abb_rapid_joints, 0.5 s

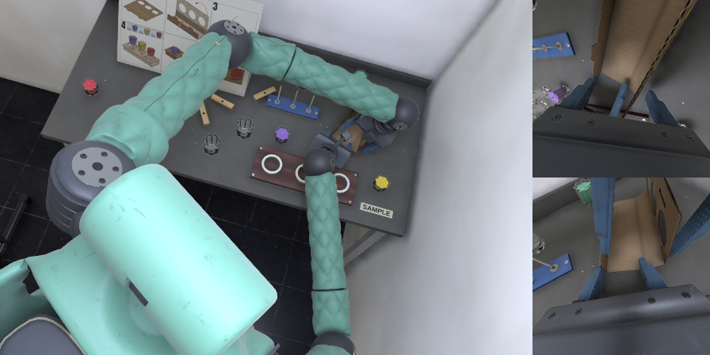R joints 23 7 -53 93 -13 -61 -135, 769 165 16, 77 20 -60, 27 -96 2, 60. L joints 67 26 -89 80 71 -99 -109, 796 130 52, -22 29 -93, 23 -91 -34, 90. Torso joints 870. Base. Camera 61 -101 1349, 31 22 -93, 76 -65 10
T_ROB_R: MoveAbsJ [23.1,6.7,-53.1,93.1,-13.4,-60.8,-135.2], vmax, fine, tool0;
T_ROB_R: g_MoveTo 60.0;
T_ROB_L: MoveAbsJ [66.6,26.3,-88.7,80.1,71.1,-98.8,-108.8], vmax, fine, tool0;
T_ROB_L: g_MoveTo 90.0;
Set_torso [869.7];
Set_base [0.0,0.0,0.0];

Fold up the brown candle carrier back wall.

T_ROB_R: MoveAbsJ [23.1,7.1,-52.8,92.5,-11.5,-60.2,-135.4], vmax, fine, tool0;
T_ROB_R: g_MoveTo 55.0;
T_ROB_L: MoveAbsJ [67.2,23.8,-91.1,77.2,69.9,-103.0,-108.0], vmax, fine, tool0;
T_ROB_L: g_MoveTo 98.0;
